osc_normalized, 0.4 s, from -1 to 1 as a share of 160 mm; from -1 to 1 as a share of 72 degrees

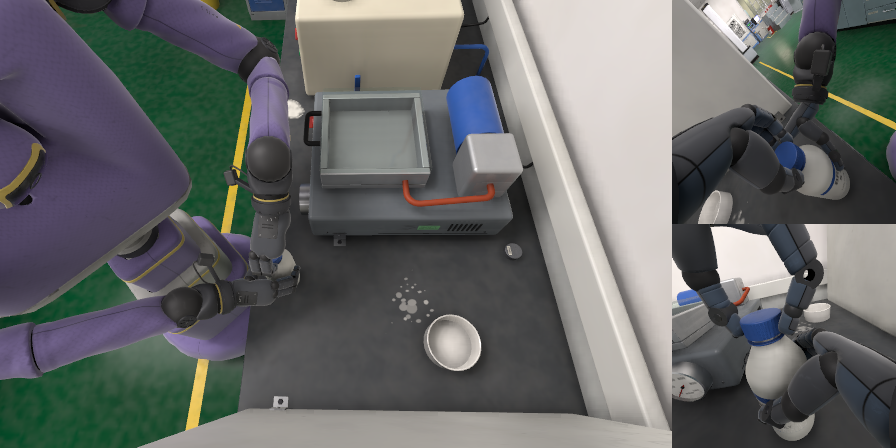R 392 214 86, -31 72 -62, 91 41 1, 62, tips 17 2 106, 26 80 107, 7 80 107. L 391 216 169, 1 0 -100, -63 78 -1, 33, tips 17 -14 106, 26 -62 107, 7 -62 107. Camera 645 173 754, -32 28 -90, 70 71 -3

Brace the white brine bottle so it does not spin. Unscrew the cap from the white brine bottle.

[0.000, 0.000, 0.000, 0.000, 0.000, 0.000, -0.12, 0.001, 0.021, -0.004, 0.000, -0.018, -0.006, 0.000, -0.018, -0.006, 0.001, 0.001, 0.002, 0.004, 0.004, 0.000, 0.64, 0.013, -0.123, -0.035, 0.000, 0.111, -0.042, 0.000, 0.061, -0.017]
